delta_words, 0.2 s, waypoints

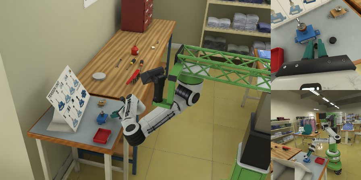R -119 1132 1433, -74 58 36, 44 0 90, 17. Base. Camera 1171, 1 54 84, 100 -3 0

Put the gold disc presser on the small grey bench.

R right 1 down 17 tipaway 0 close 7 B500500500
